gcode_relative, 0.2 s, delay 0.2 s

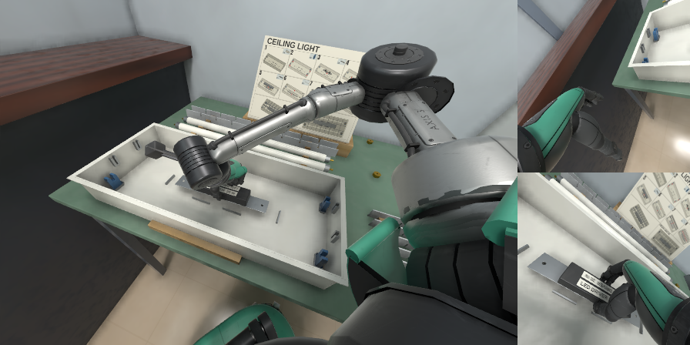R 436 -147 50, 2 2 -100, 65 -76 0, 34, tips 15 21 124, 24 70 126, 6 71 125, -10 43 56, -22 42 51. L 461 285 141, 0 0 -100, -100 0 0, 96, tips 15 12 123, 21 -106 124, 4 -106 125, -13 -107 122, -28 -104 102. Base. Head -32 37. Camera 151 -46 428, 56 -42 -71, -52 -85 9

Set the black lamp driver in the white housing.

T1 G91 G1 X0.4 Y-0.1 Z-2.9 A-0.5 B-0.2 C-0.2 S19.1
